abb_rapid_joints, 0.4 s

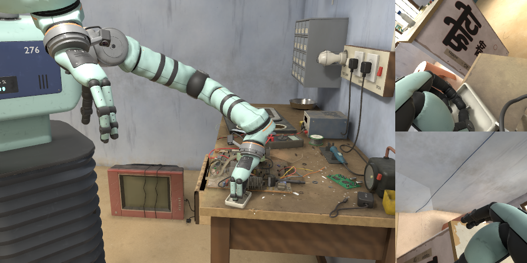R joints 122 36 -93 101 -129 87 -111, 505 33 287, 0 0 -100, 100 0 0, 81, tips 13 -10 103, 18 89 104, 3 90 105. L joints 16 67 -20 85 122 -70 -50, 436 407 4, 0 0 -100, -44 90 0, 0, tips 15 -33 90, 16 -46 91, 5 -37 56. Torso joints 226. Camera 972 -134 422, -76 58 -30, 61 79 -1
T_ROB_R: MoveAbsJ [121.7,36.4,-93.1,100.8,-129.2,86.8,-110.6], vmax, fine, tool0;
T_ROB_R: g_MoveTo 80.6;
T_ROB_R: Set_thumb [12.6,-10.3,103.3];
T_ROB_R: Set_index [17.8,89.0,104.3];
T_ROB_R: Set_middle [3.4,89.6,105.3];
T_ROB_L: MoveAbsJ [16.3,67.2,-19.6,85.3,122.3,-70.1,-50.0], vmax, fine, tool0;
T_ROB_L: g_MoveTo 0.0;
T_ROB_L: Set_thumb [14.6,-32.5,90.0];
T_ROB_L: Set_index [16.1,-45.7,91.4];
T_ROB_L: Set_middle [5.3,-36.6,55.9];
Set_torso [225.6];

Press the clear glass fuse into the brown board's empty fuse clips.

T_ROB_L: MoveAbsJ [14.3,69.5,-18.9,89.9,117.6,-62.8,-41.0], vmax, fine, tool0;
T_ROB_L: Set_thumb [14.9,-35.5,88.8];
T_ROB_L: Set_index [16.7,-43.3,89.8];
T_ROB_L: Set_middle [5.3,-37.1,54.8];
